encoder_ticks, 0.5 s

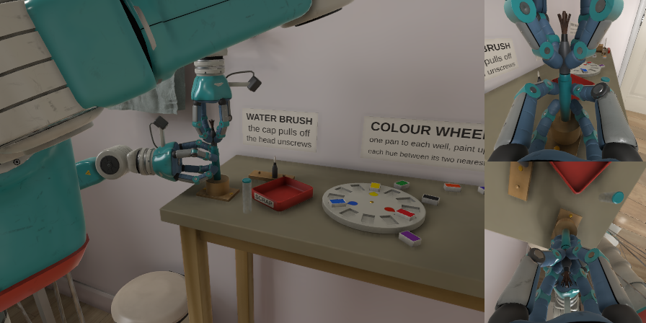R joints 102 48 -88 98 106 -80 -96, 459 -132 992, -1 -1 -100, -96 28 0, 7, tips 0 -9 122, 10 0 123, 0 12 123, -10 0 123. L joints 28 7 -44 98 -147 20 -54, 456 -130 936, 50 -87 0, -61 -35 71, 20, tips 0 16 122, 17 0 122, 0 -17 122, -16 0 122. Torso joints 423. Base. Camera -84 -558 1187, 78 51 -35, 54 -84 -3
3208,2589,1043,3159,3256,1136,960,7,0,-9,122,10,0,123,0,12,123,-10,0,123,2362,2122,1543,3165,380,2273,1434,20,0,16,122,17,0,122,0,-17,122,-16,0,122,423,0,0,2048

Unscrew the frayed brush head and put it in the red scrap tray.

3172,2588,1097,3161,3228,1101,291,0,0,7,112,-14,0,106,0,-12,107,16,0,105,2362,2122,1543,3163,380,2275,1434,5,1,-3,111,-9,3,106,3,7,108,8,3,107,423,0,0,2048
